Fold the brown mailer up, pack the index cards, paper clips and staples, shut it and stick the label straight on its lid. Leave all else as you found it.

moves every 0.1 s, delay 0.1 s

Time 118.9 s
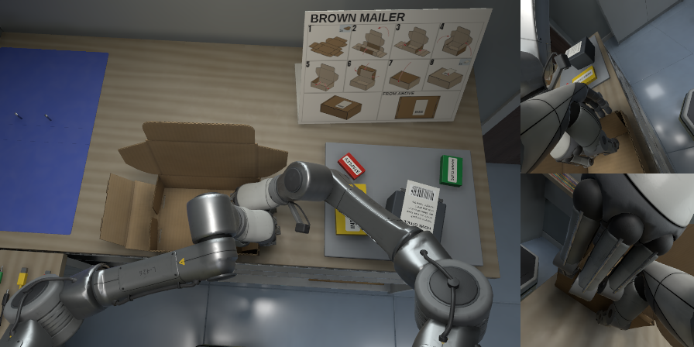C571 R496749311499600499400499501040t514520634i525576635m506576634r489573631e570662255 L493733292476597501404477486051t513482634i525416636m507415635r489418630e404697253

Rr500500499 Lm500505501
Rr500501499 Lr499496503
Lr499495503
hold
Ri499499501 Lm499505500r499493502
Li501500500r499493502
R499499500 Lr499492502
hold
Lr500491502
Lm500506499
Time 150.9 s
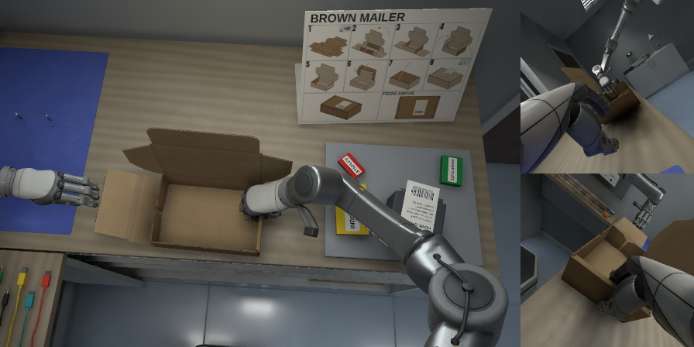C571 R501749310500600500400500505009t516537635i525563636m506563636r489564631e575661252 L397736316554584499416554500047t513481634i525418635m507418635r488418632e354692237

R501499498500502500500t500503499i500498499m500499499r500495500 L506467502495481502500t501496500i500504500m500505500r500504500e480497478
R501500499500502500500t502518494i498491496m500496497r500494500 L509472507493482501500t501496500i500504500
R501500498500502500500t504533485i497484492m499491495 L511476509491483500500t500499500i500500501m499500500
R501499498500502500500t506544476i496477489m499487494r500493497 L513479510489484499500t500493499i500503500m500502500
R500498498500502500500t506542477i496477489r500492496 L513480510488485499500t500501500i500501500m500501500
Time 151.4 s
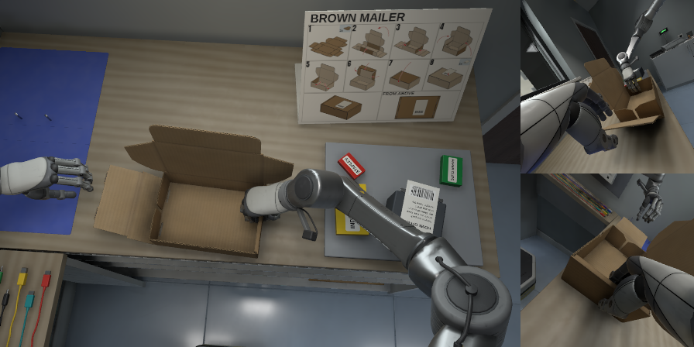C571 R501749309500600500400500509004t517540634i525560635m506560635r489559632e575661252 L401721319549587504419547466037t514476634i525422636m506423635r488423632e343691225

R500498498t505541477m500488494 L513481511488485499500t500498500i500502500
Rt505541477r500494497 L513482511489485499500t500501501
Rt505541477i496476488 L514482511489485499500
Rt505541477 L514481511488484499500
Rt505541477 L514481511488484499500
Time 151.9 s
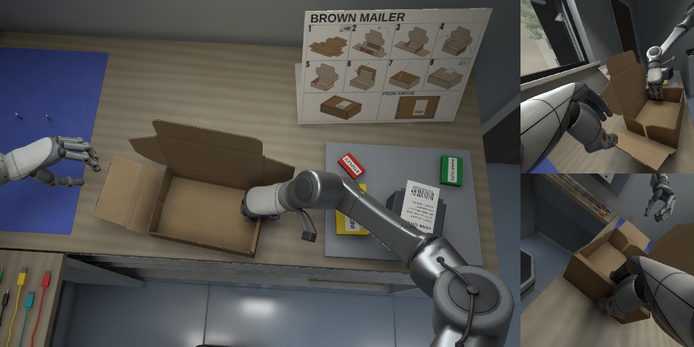C571 R500748309500600500401500510003t517541634i525561635m507559635r489558631e576660252 L407712325550586497433537435034t514474634i525425636m507424635r488423632e342687227

Rt505541477 L514482511488485499500
Rt505541477 L513482511488485499500
Rt505541477 L513482511489485500500
Rt505541477 L513482511489485500500
Rt505541477 L514482511488485499500
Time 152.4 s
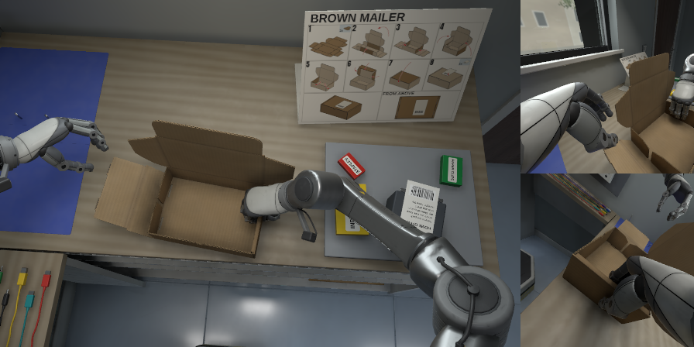C571 R500748309500600500401500510003t517541634i526560635m507559635r489558631e576660252 L414703332552585492456519413033t514474635i525425636m507424635r488423632e342683233

Rt505541477 L514483510488485499500
Rt505541477 L516489508489485499500
Rt505541477 L519497506491485499500
Rt505541477 L519508501494488500500
Rt505541477 L518517496498492500500
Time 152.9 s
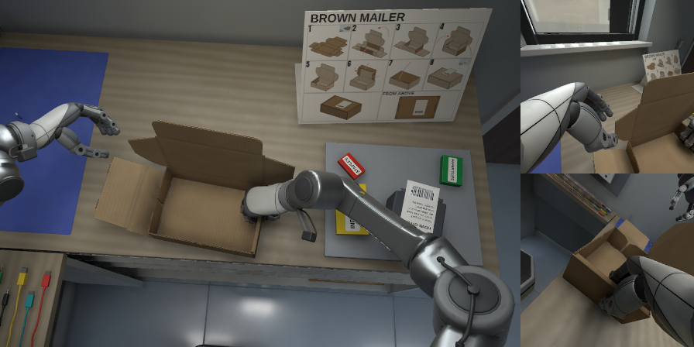C571 R501748309500600500401500510003t517541634i526560635m507559635r489558631e576660252 L422698337556582490479502402033t514474635i525425636m507424635r488423632e348682240

Rt505541477 L517522494500494500500
Rt505541477 L516522495501495500500
Rt505541477 L511514496
Rt505541477 L505505497
Rt505541477
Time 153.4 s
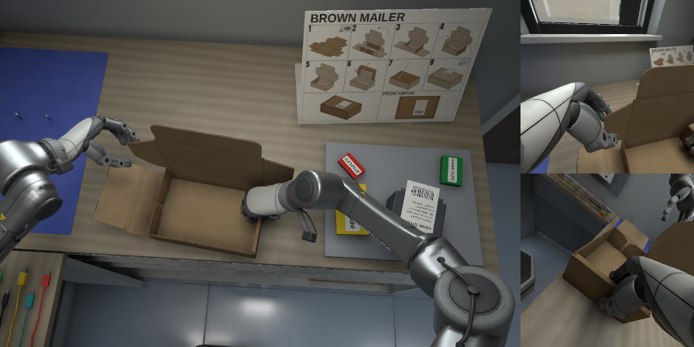C571 R501748309500600500401500510003t517541634i526560635m507559635r489558631e576660252 L430707335557582495490500400033t514474635i525425636m507424635r488423632e355690238

Rt505541477
Rt505541477
Rt505541477
R501499499t505541477r500493497 L500499500
Rt505541477 L499500500
Rt505541477
Rt504541477r501493497 L500499499
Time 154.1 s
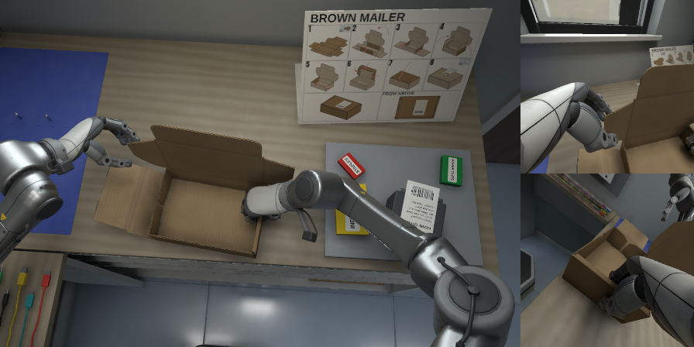C571 R501748309500600500401500510003t517541634i526560635m507559635r488558631e576660252 L430708335557582494490500401033t514474635i525425636m507424635r488423632e355691238

Rt504541477
Rt504541477
Rt504541477 L500499498t501496500i500504500m500503500r500504500
R501499498500498500500t504541477 Lt501494500i500506500m500505500r500506500
R501499498500497500500t504541477 L500499497t501494500i500506500m500505500r500506500
R500499499500497500500t504540477 L500499497t501495500i500506500m500505500r500506500
R499499499500497500500t504540477 L500498497t501495500i500506500m500505500r500506500
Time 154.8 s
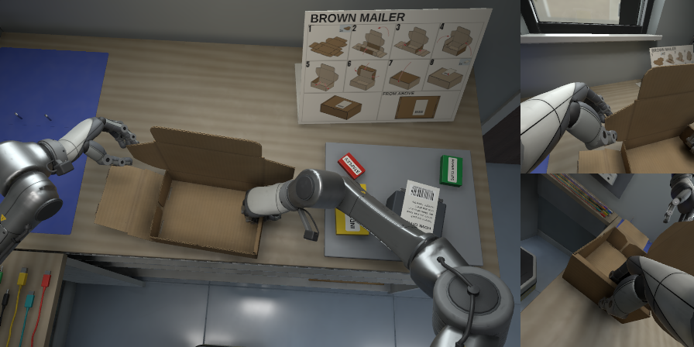C571 R501748309500600500400500507003t517541634i526560635m507559635r489558631e576661252 L430708335557582495490500401022t515468635i525431636m507429635r488430632e354691238

R500499499500496500500t504540477 L499498497t501495500i500506500m500505500r500506500
R500499499500496500500t504540478 L499499496t501495500i500506500m500505500r500506500
R500498499501497500500t504540478 Lt501495500i500506500m500505500r500506500
R500498498500498500500t504540478 L500499497t501495500i500506500m500505500r500506500
Rt504540478 L500498497t501495500i500506500m500505500r500506500
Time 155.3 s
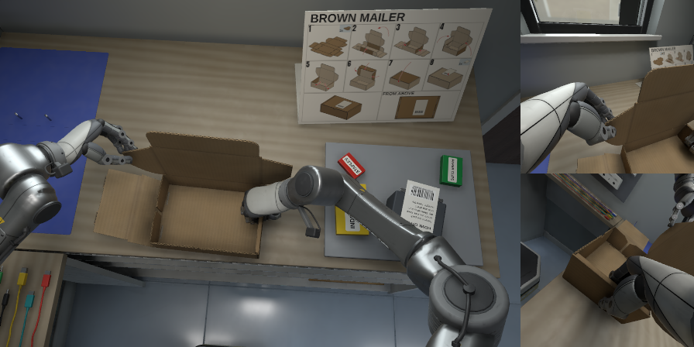C571 R501748309499600500400499502003t517541634i526560635m507559635r489558631e575661252 L430708334557582495490500401006t517461635i525440636m507437635r488439632e354691237

R500499499500499500500t504540478 L500499498500502500500t501495500m500505500
Rt504540478 L500499500500508500500t500500499i500502499m500505500
Rt504540478 L500499502500513500500t502485494i498511495m500503498r500504499
Rt504540478 L500500503500514500500t504469485i495520491m499506496r500504500
Rt504540478 L500499505500514501500t506456475i493527486m499509493
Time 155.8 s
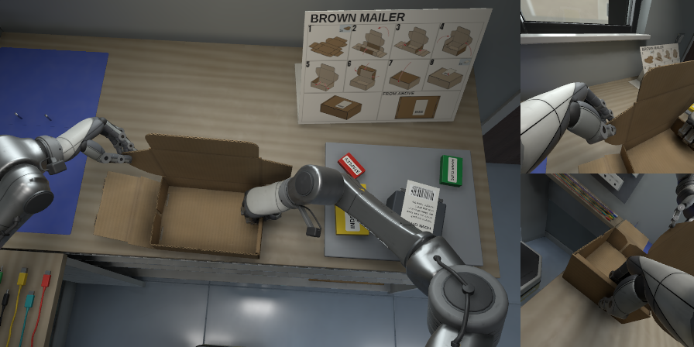C571 R501748309499600500400499501003t517541634i526560635m507559635r489558631e574661252 L430708334556582487477500403000t517458634i526443636m507444635r488446631e352688239

Rt504540478 L501499505500514501500t506458476i491526487m499510494
Rt504540478 L501498506500514500500t506459477i490524488
Rt504540478 L502498507500515500500t505460477i492526486
Rt504540478r500492496 L503499508500516500500t505461477i492528485
Rt504540478 L503499508500517500500t505461477
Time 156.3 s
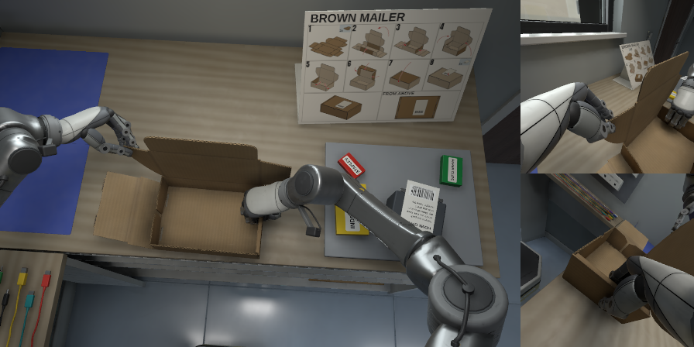C571 R501748309499600500400499500003t517541634i526560635m507559635r489558631e574661252 L430708337551582472452500412000t518456634i526442636m506443634r489448632e355680248

Rt504540478 L503499508500516501500t505461477
Rt504540478 L504499507501515501500t505461477
Rt504540478 L503499505501512501500t505461477
Rt504540478 L502498502500507501500t505461478
Rt504540478 Lt505461478
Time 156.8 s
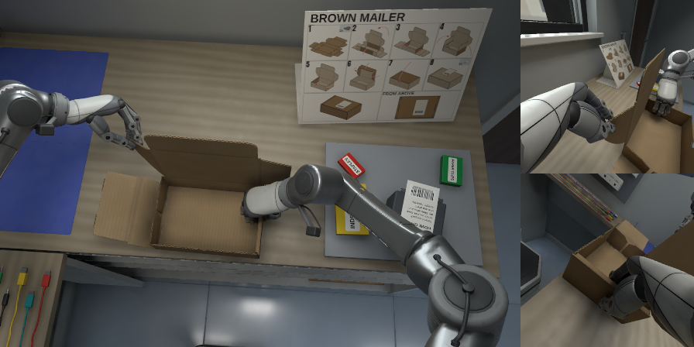C571 R501748309499600500400499500003t517541634i526560635m507559635r489558631e574661252 L432708341542582461432500427000t518456634i526442636m506444634r489448632e365673259

Rt504540478 L499499498t505461477
Rt504540478 Lt505461477
Rt504540478 L498499498501496500500t502477490i496516493m500506497
Rt504540478 L498499496501489500500t500498500i500502500m500501500
Rt504540478 L496499494500484501500t500501500i500499500m500499500r500499500
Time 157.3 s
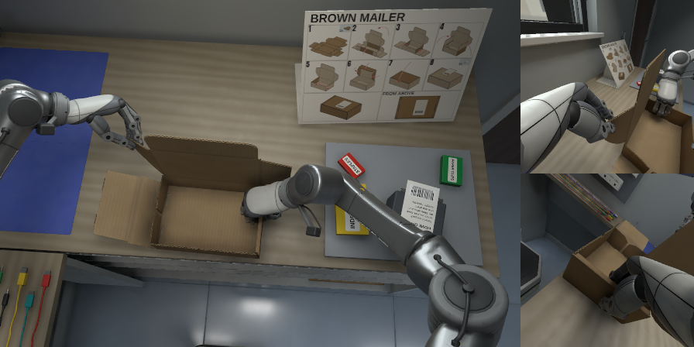C571 R501748309499600500400499500003t517541634i526561635m507559635r489558631e574661252 L432708341544582462434500425000t517456634i527442636m506443634r489448632e365673259

Rt504540478 L496497492500483501500
Rt504540478 L495492494500485500500t500499499i499499499m500498500r500498500
Rt504540478r500493497 L491484499500491499500t500499499m500498500r500498500
Rt504540478 L487479504501496499500t500503499i499496499m500496500r500495500
Rt504540478 L485477504t499508500i500490499m500491501r500491500
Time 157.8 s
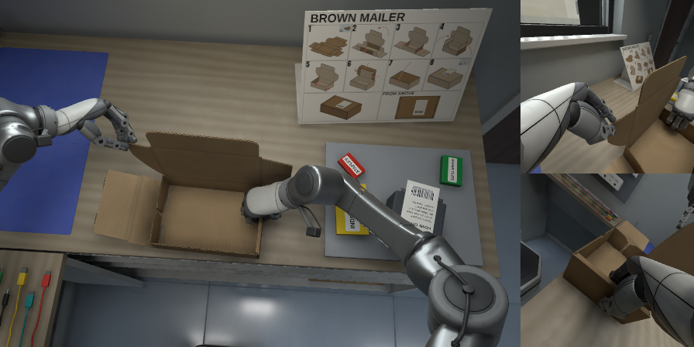C571 R501748309499600500400499501003t517541634i526560635m507559635r489558631e575661252 L429705340551582473454500411002t517459634i526440636m506441634r489446632e356677251

Rt504540478 L483483500504502500500t498510501i499489500m500488501r500486500
Rt504540478 L481495492509507500500t498511501i499490500m501487501r500484500
Rt504540478 L482507484512511499500t498510500i499491500m501488500r500490499
Rt504540478 L483514481513512499500t498511500i500491500m501489500r500488500
Rt504540478r500492496 L485516482513513499500t498511500i500490500m500489500r500488500
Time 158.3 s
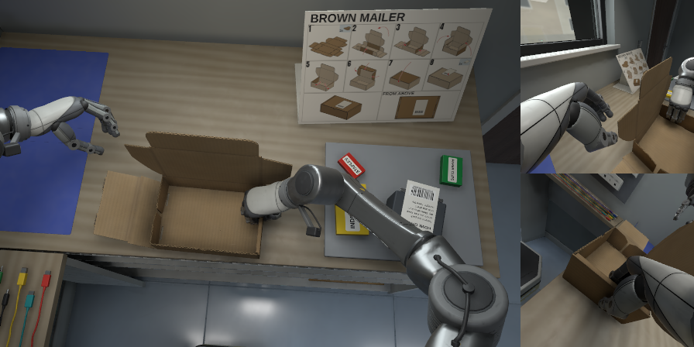C571 R501748309499600500400499501003t517541634i526560635m507559635r489558631e575661252 L419701337549585480445513417033t515473634i525425635m506423635r488427631e349676247

Rt504540478 L485517482513513499500t499507500m500494500
Rt504540478 L485517482513513499500m500498500
Rt504540478 L485517482513512499500
Rt504540478 L485517482513512499500
Rt504540478 L486516481513513499500
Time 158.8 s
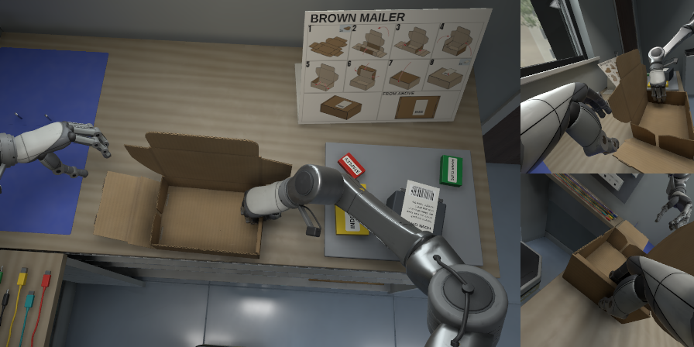C571 R501748309499600500400499500003t517541634i526560635m507559635r489558631e574661252 L410711329547588491429532438050t513482634i525416636m507416635r488416631e345682236

Rt504540478 L486516481512513499500
Rt504540478 L486517482512513499500
Rt504540478 L486518482513513499500
Rt504540478 L486518482513513499500
Rt504540478 L486519483512513498500
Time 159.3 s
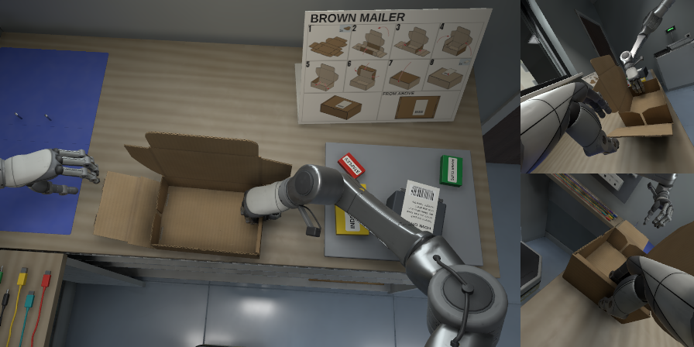C571 R501748309499600500400499500003t517541634i526560635m507559635r489558631e574661252 L402720320548587502418546466050t513482634i525416636m507416635r488416631e343688228

Rt504540478 L487522485510514497500
Rt504540478 L490526488508515496500
Rt504540478 L494530493505515493500
Rt504540478 L496531497502515492500
Rt504540478 L498532499500515492500
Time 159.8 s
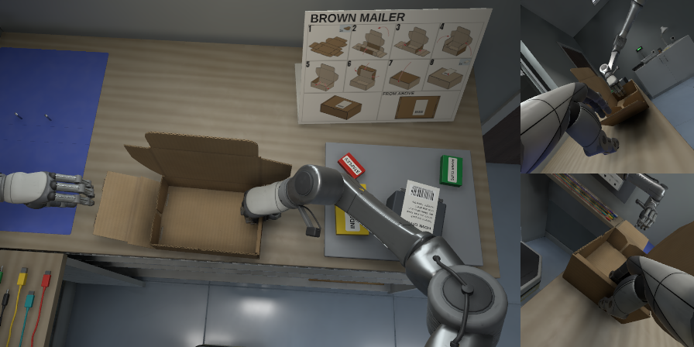C571 R501748309500600500400500500003t517541634i526560635m507559635r489558631e574661252 L397732314556583503417556494050t513482634i525416636m507416635r488416631e348693229

Rt504540478 L500527499500513493500
Rt504540478 L502513498500508496500
Rt504540478 L502502498
Rt504540478
Rt504540479
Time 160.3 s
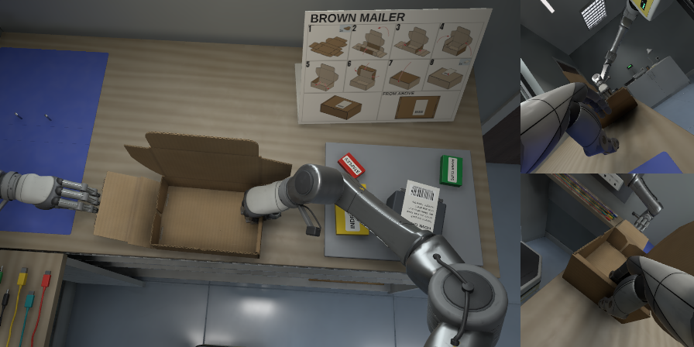C571 R501748309499600500400499500003t517541634i526560635m507559635r489558631e574661252 L396743314565576493425565508050t513482634i525416636m507416635r488416631e360689244

Rt504540479i495476488
Rt504540479
Rt504540479 L502498499
Rt504540478 L503498499
Rt504540478 L502498498
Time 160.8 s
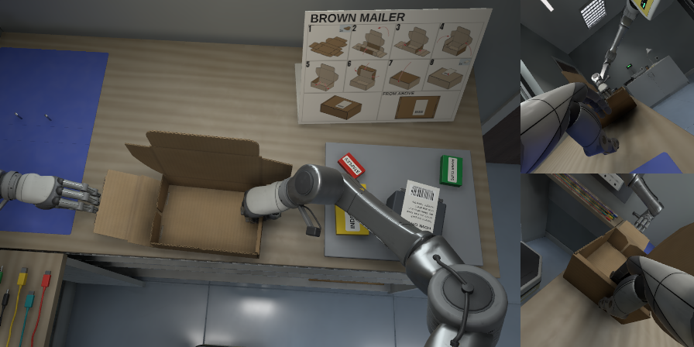C571 R501748309500600499400500500003t517541634i524560635m507559635r489558631e574661252 L397743314564576493424565508050t513482634i525416636m507416635r488416631e360689244

Rt504540479
Rt504540479
Rt504540478
Rt504540478 L508494498
Rt504540478 L519487498
Rt504540478 L525482499
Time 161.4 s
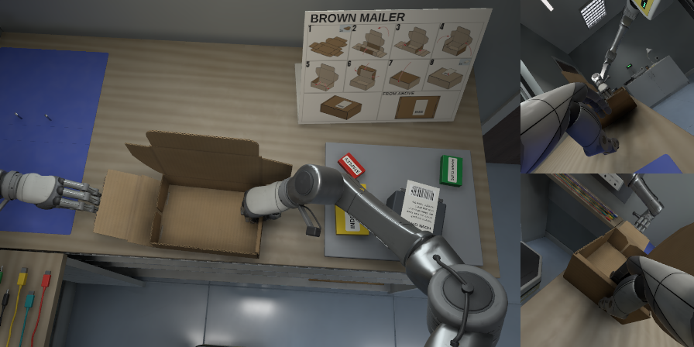C571 R501748309500600500400500500003t517541634i524560635m507559635r489557631e574661252 L397743314564576493424565508050t513482634i525416636m507416635r488416631e360690243

Rt504540478 L525479500e498502497
Rt504540478 L525480501e500501500
Rt504540478 L525481501e503502501
Rt504540479 L527485501e506504502
Rt504540479 L528488500
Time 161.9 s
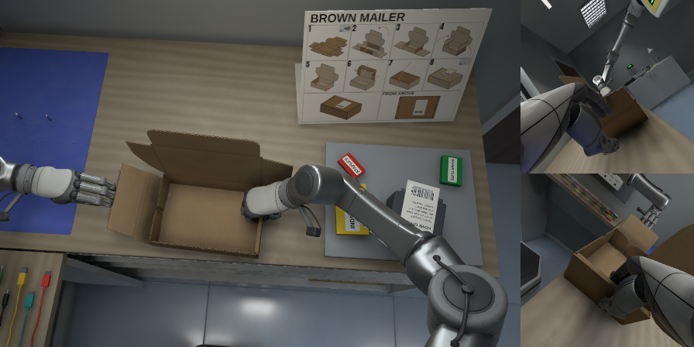C571 R501748309500600499400500500003t517541634i524561635m507559635r489557630e574661252 L411733315564577493424564508049t513482634i525416636m507416635r488416631e358693239

Rt504540479 L530491499
Rt503540479 L531495498
Rt503540479 L530499497
Rt503540479 L529502496500500499500
Rt503540479 L526504496
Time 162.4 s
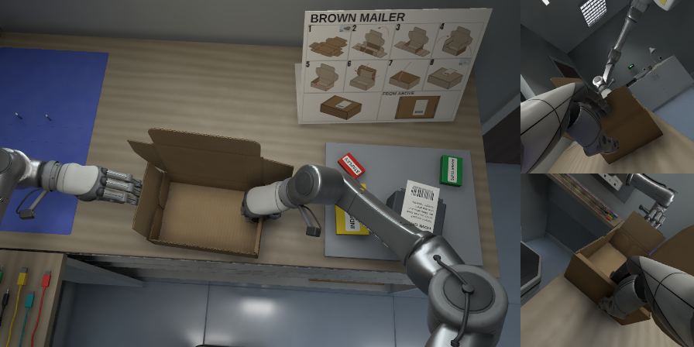C571 R501748309500600500400500501003t517541634i524561635m507559635r489557630e574661252 L427730315564577493424564508049t513482634i525416636m507416635r488416631e363696239

Rt503540479 L521506497500500498500
Rt503540478 L514505497
Rt503540478 L506502498
Rt503540479
Rt503540479 Li500498500
